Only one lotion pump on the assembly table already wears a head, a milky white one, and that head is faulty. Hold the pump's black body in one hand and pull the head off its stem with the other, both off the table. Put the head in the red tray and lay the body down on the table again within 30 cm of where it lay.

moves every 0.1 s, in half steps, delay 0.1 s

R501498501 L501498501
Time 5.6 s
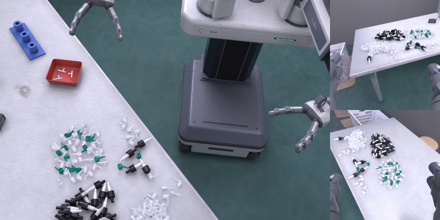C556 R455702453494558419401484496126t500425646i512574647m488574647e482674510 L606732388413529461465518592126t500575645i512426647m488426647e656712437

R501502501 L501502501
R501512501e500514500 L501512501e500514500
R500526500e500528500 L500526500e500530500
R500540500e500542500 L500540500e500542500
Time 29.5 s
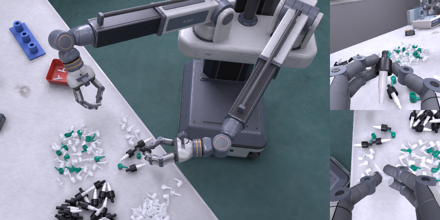C556 R450754423534586463420507441003t500489644i512506645m488512647e450705459 L499766383401513493497526597016t500516645i512483646m488483646e574755408

R438518597504510525500t500523487i500489495m500476488 L520518499507482477500
R441518597504508525500 L520518499508482475500
R439518596504508525500 L518518497508482475500
R439518596503510527500 L515518498507482477500
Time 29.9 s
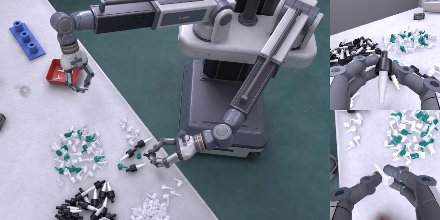C556 R437758444516592464416493446003t500489644i512506645m488512647e449707477 L503771382406530483489521597016t500516645i512483646m488483646e575750414

R438518597503510527500 L514520499507482477500
R441520597504510525500 L514522499509484478500
R439522596504510525500 L513522498509484478500
R442530593504508525500 L511520499507484480500
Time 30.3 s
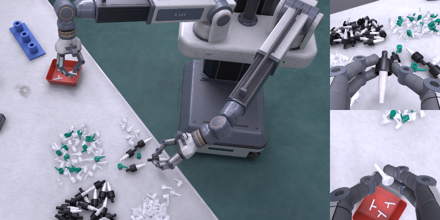C556 R421764466494594466415477452003t500489644i512506645m488512647e448711497 L507777381417548473479518596016t500516645i512483646m488483646e572746419

R443538589503508524500 L508518499506486481500
R451548577503508518500t500526485i500487494m500473486 L507516501503492487500
R463554560502506513500m500474486 L506512500501496493500
R477542538t500523487i500489495m500476487 L504510501
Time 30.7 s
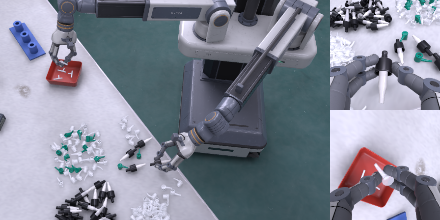C556 R410772482480593468417467456003t500489644i512506645m488512647e447718507 L508781381425558468473517595016t500516645i512483646m488483646e570744421

R488524519 L503506500
R498508506500500503500 L503502500
R501500501
hold
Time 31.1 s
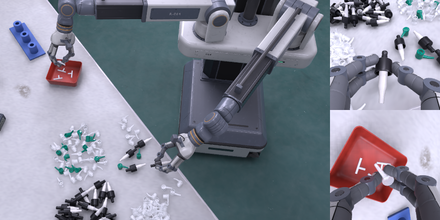C556 R407779488477592469417464456003t500489644i512506645m488512646e446724511 L509783381426559468473518595016t500516645i512483646m488483646e569746421

hold
R504512496 L500504500
R504530493 L499512499
R505548491 L497516500
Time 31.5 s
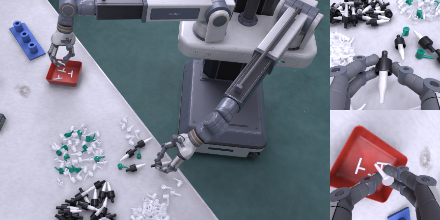C556 R407780487476592469418464456003t500489644i512506645m488512646e446725511 L509784381426559468473518595016t500516645i512483646m488483646e569746421

R505556491 L497516500
R504548493 L496520499
R502532494 L494524498
R501518499 L496522499
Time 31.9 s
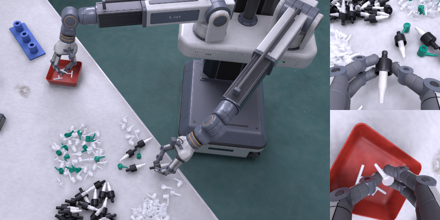C556 R407792485476592469418464456003t500489644i512506645m488512646e447735509 L507789380426559468473518595016t500516645i512483646m488483646e568751420

R500508500t500518491i500492497m500481491 L497518497
Rt500506498i500497499m500493498 L499516499
Rt500499500i500501500m500501500 L499512499
Rt500498500i500502500m500502500 L500506500
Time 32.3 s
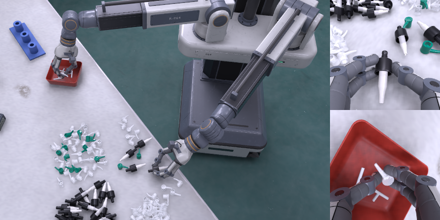C556 R407794485476592469418464456004t500488645i512506645m488512647e446736509 L507793380426559468473518595016t500516645i512483646m488483646e567754419

Rt500497500i500503500m500503500 L500504500
R501494501t500496499i500505500m500503499 L500502500
R503492500t500492500i500514501m500507499 L500502500
Rt500494500i500516501m500507499
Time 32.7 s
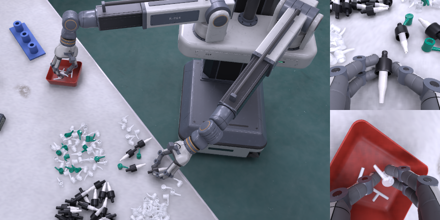C556 R407794485476592469418464456011t500485645i512508645m488516647e446736509 L506795380426559468473518595016t500516645i512483646m488483646e567755419

Rt500496501i500511501m500504500
Ri500504501
Rm500499500
Ri500499500
